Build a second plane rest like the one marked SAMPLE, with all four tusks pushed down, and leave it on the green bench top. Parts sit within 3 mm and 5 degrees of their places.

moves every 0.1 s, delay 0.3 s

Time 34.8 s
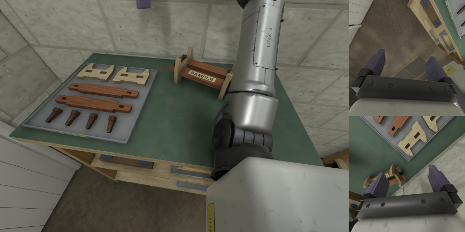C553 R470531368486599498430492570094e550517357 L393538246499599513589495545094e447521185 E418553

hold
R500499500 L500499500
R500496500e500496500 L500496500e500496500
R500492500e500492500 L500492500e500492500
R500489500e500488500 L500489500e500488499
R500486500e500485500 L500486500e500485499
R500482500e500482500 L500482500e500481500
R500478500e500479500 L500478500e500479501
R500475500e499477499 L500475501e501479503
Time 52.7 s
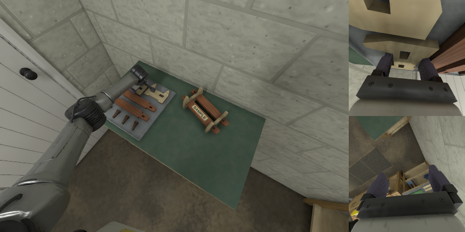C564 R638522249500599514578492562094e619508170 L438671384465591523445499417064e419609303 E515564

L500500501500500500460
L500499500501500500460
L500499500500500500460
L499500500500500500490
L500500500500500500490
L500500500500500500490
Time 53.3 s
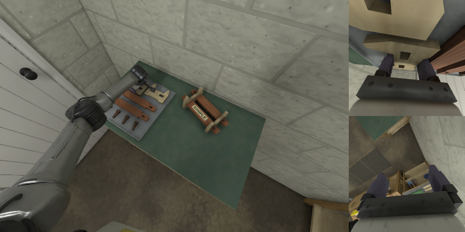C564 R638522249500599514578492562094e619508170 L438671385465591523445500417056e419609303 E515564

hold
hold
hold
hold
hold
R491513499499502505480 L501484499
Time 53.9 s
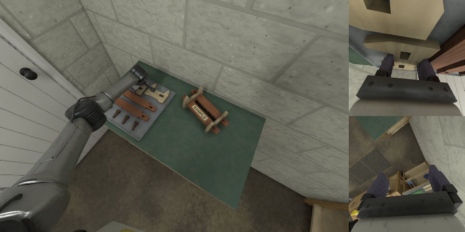C564 R638522249500599514578492562094e619508170 L438671385465591523445500417055e419609303 E515564

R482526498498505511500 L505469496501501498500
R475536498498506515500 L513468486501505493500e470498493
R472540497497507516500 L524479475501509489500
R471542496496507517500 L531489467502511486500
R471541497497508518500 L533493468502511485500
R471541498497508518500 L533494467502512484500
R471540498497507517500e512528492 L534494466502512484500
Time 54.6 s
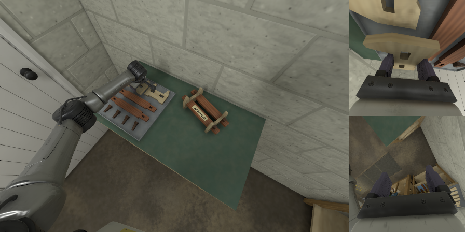C564 R629536248482598511583509555076e623515166 L443660379475593527439506421055e408608300 E515564

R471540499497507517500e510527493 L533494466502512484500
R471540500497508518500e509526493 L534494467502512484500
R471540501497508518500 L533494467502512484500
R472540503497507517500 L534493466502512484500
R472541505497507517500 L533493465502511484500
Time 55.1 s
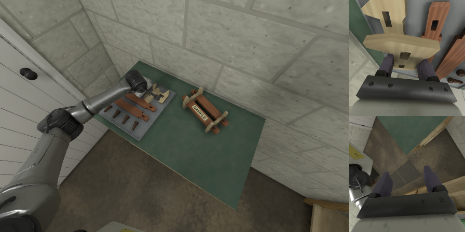C564 R613557247454588510582538543074e630530162 L461656362507594533429528436055e396612293 E515564

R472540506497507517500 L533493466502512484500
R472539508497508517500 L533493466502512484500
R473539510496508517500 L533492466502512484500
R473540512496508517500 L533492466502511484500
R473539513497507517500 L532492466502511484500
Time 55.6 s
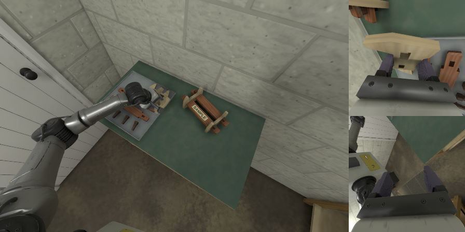C564 R598579249430570514570565529074e634541161 L478653344540586532428551453055e390617286 E515564

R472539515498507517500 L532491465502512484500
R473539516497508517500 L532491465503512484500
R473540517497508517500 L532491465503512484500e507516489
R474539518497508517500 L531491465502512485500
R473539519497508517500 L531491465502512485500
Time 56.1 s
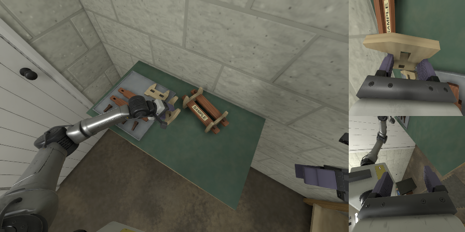C564 R584599255414546521550585516074e639556168 L495648326568569523438572469055e390623280 E515564

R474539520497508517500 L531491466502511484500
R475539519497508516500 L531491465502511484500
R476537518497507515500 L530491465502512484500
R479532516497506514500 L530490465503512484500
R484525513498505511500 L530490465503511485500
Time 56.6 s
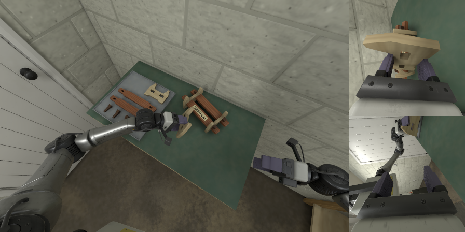C564 R569620265407519531522598505074e641583179 L512644308588546509456588485055e395631276 E515564

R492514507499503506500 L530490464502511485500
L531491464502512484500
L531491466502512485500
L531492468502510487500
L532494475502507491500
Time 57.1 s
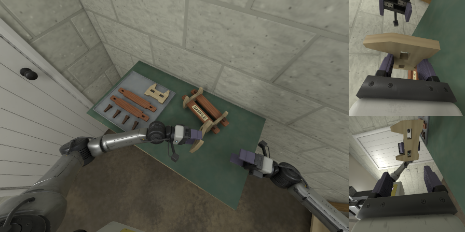C564 R560635272408500540500600500074e634606184 L528639289598520491480598496055e403637275 E515564

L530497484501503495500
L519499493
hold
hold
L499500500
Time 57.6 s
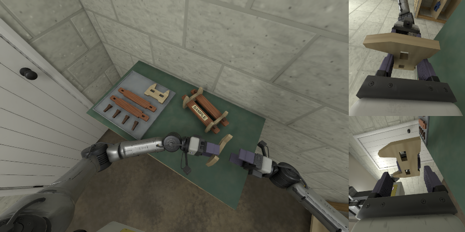C564 R560635272408500540500600500074e634606184 L544635275597501477499600500055e419645271 E515564

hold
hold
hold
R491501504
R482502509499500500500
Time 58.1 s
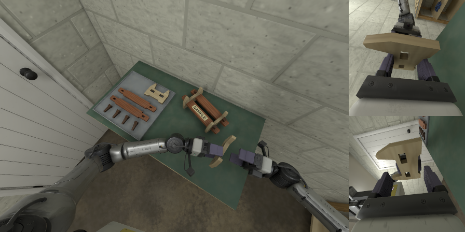C564 R560635272408500540500600500074e634606184 L546635274597500477500600500055e421645271 E515564

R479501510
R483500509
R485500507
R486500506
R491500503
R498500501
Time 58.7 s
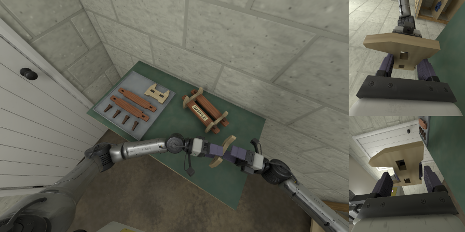C564 R552635276408500540500600499074e632611189 L546635274597500477500600500055e421645271 E515564

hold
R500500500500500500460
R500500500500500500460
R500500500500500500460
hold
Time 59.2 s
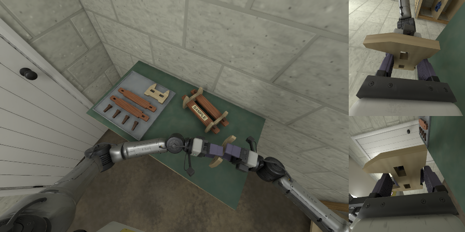C564 R549635277408500540500600499074e631613191 L546635274597500477500600500055e421645271 E515564

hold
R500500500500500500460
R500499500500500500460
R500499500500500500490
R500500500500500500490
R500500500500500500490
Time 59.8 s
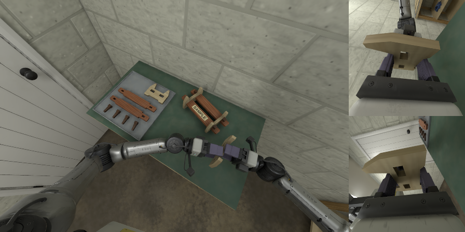C564 R549636277408500540500600499055e631613191 L546635274597500477500600500055e421645271 E515564

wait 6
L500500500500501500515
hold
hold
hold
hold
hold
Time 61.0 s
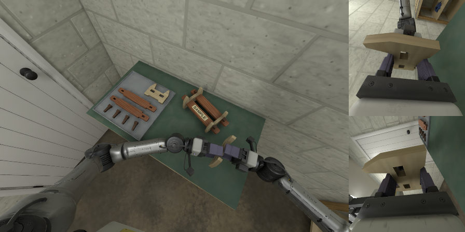C564 R549636277409501541500600499055e631613191 L546635274597500476500600500055e421645271 E515564

hold
hold
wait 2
L492500503
L476500507
L462502513498498503490
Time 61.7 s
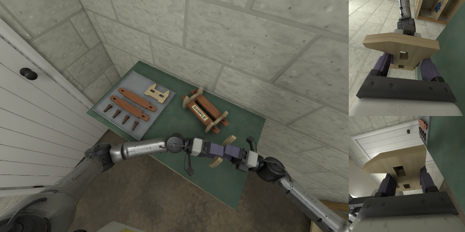C564 R549636277408501540500600499055e631613191 L546635274597500476500600500070e421645271 E515564

L455504519495497507500
L456506526493495510500
L458508529491495512500
L460508530489494514500
L460509530489494514500
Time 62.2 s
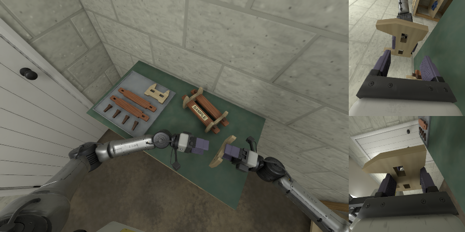C564 R549636277408501540500600499055e631613191 L530637281598506479493600495070e408642270 E515564

L460509529489493514500
L460509529489493514500
L460508529490494514500
L459509530490494515500
L459509529489494515500
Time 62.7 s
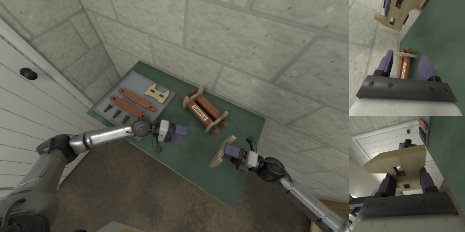C564 R549636277408501540500600499055e631613191 L508641296596527487471592474060e389628275 E515564

L459510529489494514500
L459509529489494514500
L459509529490493514500e486477504
L459509528490493514500
L459509528489494514500
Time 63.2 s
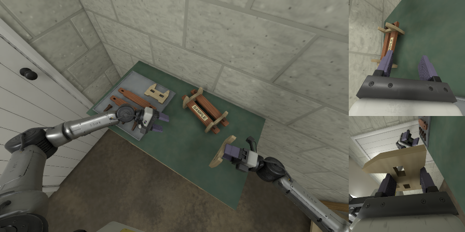C564 R549636277408501540500600499055e631613191 L487646311587548490453575453060e377615276 E515564

L459509528489494515500
L459508528490494515500
L458508528490494515500
L458508528489494514500
L459509528489493514500
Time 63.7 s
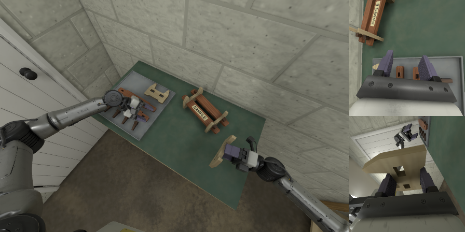C564 R549635277408501540500600499055e631612191 L465650326573567488443550435060e371605278 E515564

L459508528490494515500
L460508527490494515500
L460507526490494514500
L465507523491495512500
L471505519493496510500
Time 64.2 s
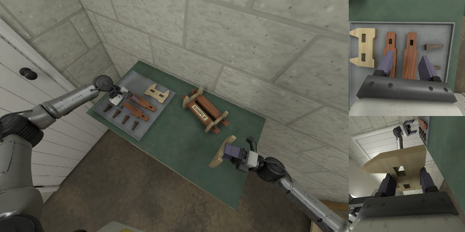C564 R549635277408501540500600499055e631612191 L443654341555581481442521421060e373600282 E515564

L482503512495497507500
L492502505
hold
hold
hold
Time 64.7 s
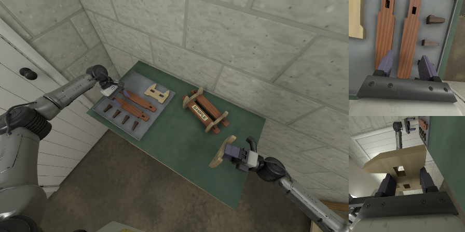C564 R549635277408501540500600499055e631612191 L428657350543586473447500415060e379598289 E515564

hold
L504511496
L507522492
L509526490
L509522492501500500500
L508519494e503505500
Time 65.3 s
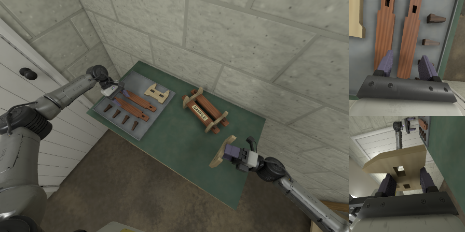C564 R549635277408501540500600499055e631612191 L428658350542587473447500415060e379599289 E515564

L508517494
L505510497
L502504499
hold
L500500500
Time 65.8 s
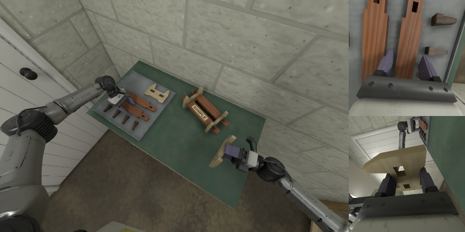C564 R549635277408501540500600499055e631612191 L433670346542587474447501416060e381603288 E515564

L500500500500500500460
L500500500500500500460
L500500500500500500460
hold
L500500500500500500460
L500500500500500500460
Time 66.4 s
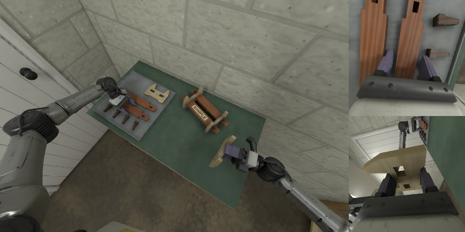C564 R549635277408501540500600499055e631613191 L433671346542587474447500415060e381604288 E515564

L500500500500500500490
L500500500500500500490
L500500500500500500490
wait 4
L501484500
L504470498
L516466494500501500500
L530472488
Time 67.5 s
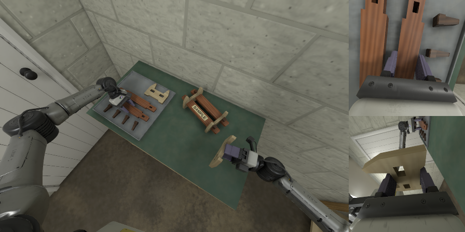C564 R549635277408501540500600499055e631613191 L434671345542587474447500416043e381604288 E515564

L542477484499502500500
L545481482500502500500
L547484482500502500500
L547485481499502499500
L547484481499502499500
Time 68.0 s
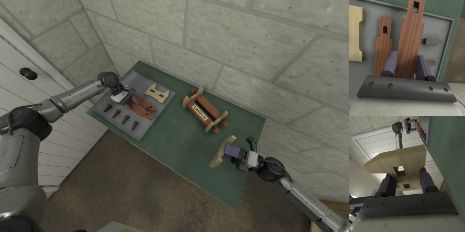C564 R549635277408501540500600499055e631613191 L445657341541587473445500416043e379599288 E515564

L546484481500502500500
L547484481500502500500
L547484482
L546484482500502499500
L546484482e528499515
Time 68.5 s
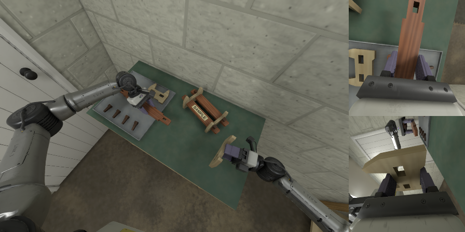C564 R549635277408501540500600499055e631613191 L469649331540587471442500418043e387600294 E515564

L546484481499502500500e530498515
L546484481e533497515
L546484481500502500500e535499513
L546485481
L543487481500501499500
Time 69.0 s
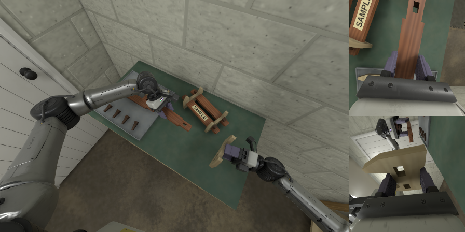C564 R549635277408501540500600499055e631613191 L494640321540587470440500420043e401600301 E515564

L539490481500501499500
L532495480
L526498481
L515499489
L505499496
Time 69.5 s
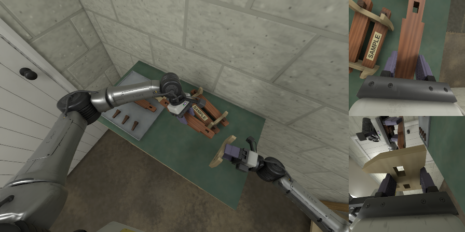C564 R549635277408501540500600499055e631613191 L517633311539586469438500422043e419600307 E515564

hold
hold
hold
L504499497500500501500
L508499493
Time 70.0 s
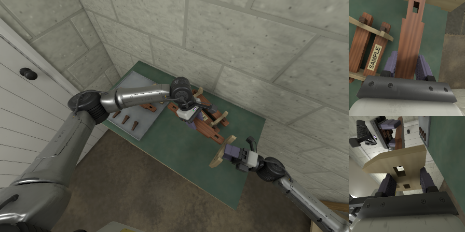C564 R549635277408501540500600499055e631613191 L524633306539586469438500422043e425601307 E515564

L512499490
L513500489
L515500488
L516500487
L516500487
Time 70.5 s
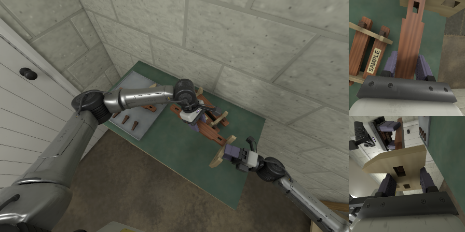C564 R549635277408501540500600499055e631613191 L527633303539587469438499422043e428601308 E515564

L514500489
L511499492
L507499494
L504500497
L501500499
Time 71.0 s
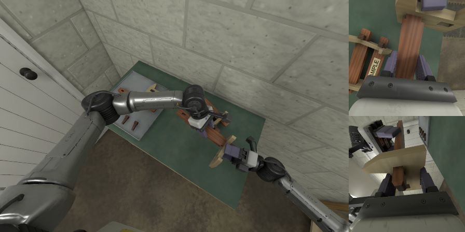C564 R549635277408501540500600499055e631613191 L535633297539587469438499422043e435602308 E515564

hold
hold
L500500500500500500511
hold
hold
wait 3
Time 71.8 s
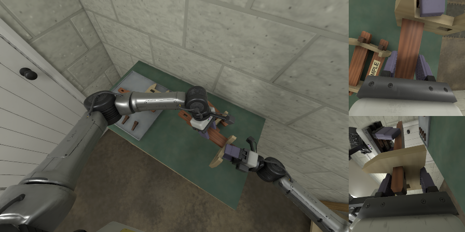C564 R549635277408501540500600499055e631612191 L536633296539587469438499422043e437602308 E515564

L497493502
L491480507
L483472517501500502506
L474473527504499506500
L469480534507499510500
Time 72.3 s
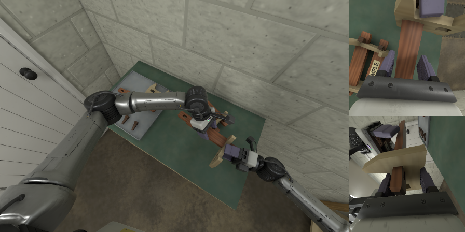C564 R549635277408501540501600499055e631612191 L536632296539587469438499422054e437602308 E515564

L466487538509499513500
L465494540510499514500
L464497541511498515500
L462501540511498515500
L460505537510498514500
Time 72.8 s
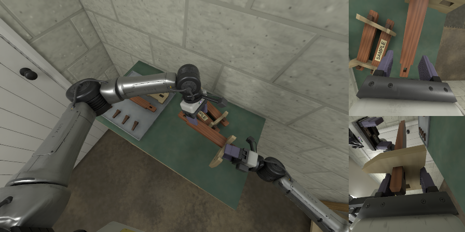C564 R549635277408501540501600499055e631612191 L523620310528593477439499421060e429590311 E515564

L458511534510499513500
L457515531509499513500
L457519529509499513500
L457521527508499512500
L458523524508499510500
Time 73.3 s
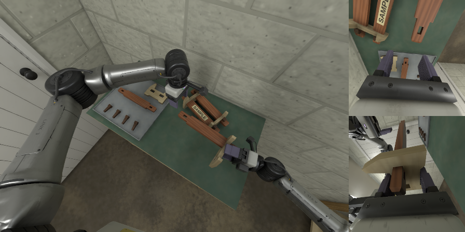C564 R549635277408501540501600499055e631612191 L502622330503600496442499419060e421581312 E515564

L458526521507499510500
L459527519507499510500
L459528519507499509500
L459528519507499509500
L459528518506499509500
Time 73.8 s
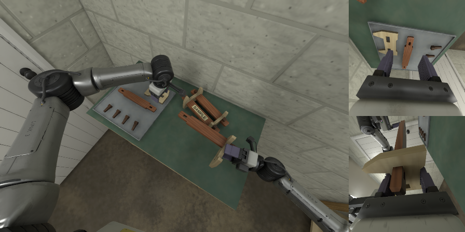C564 R549635277408501540501600499055e631612191 L480633343483598510444498417060e411581310 E515564

L459528518506499509500
L460528517507499508500
L464525516506499508500
L470520513505499507500
L481513509503500504500
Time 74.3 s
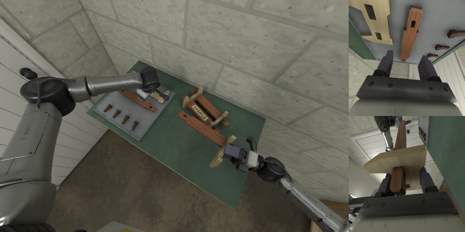C564 R549635277408501540501600499055e631612191 L458648353467592520445499416060e403585307 E515564

L491506504502500502500
hold
hold
hold
hold
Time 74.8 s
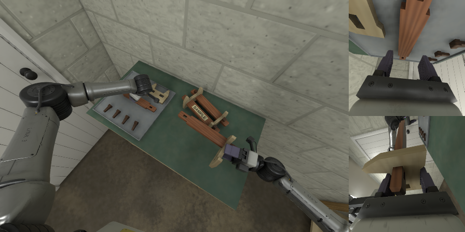C564 R549635277408501540501600499055e631612191 L445658359458587527446500416060e400588305 E515564

L495510504
L491520508
L489524508
L491521507
L491519506
L492517506
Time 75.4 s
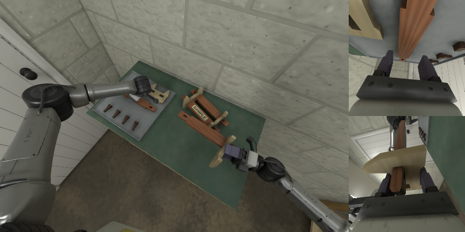C564 R549636277408501540501600499055e631612191 L443662361457586527447500415060e401590305 E515564

L495510504
hold
hold
hold
L500499500500500500460
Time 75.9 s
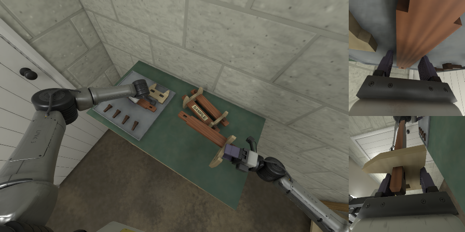C564 R549635277408501540501600499055e631612191 L439671364457586527447500415060e402595304 E515564

L500499500500500500460
L500500500500500500460
hold
L500500500500500500460
L500500500500500500460
L500500500500500500490
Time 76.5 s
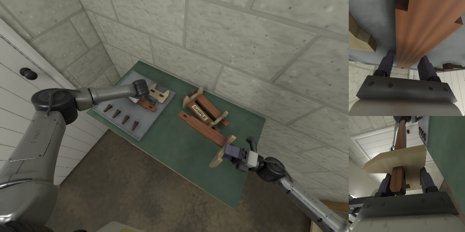C564 R549635277408501540501600499055e631612191 L438671364457586527446500416054e402594304 E515564

L500500500500500500490
L500500500500500500490
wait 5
L501483499500499499500
L502468497501497498500
L504466493502492496500
L507476487502486493500
L510484482502483492500
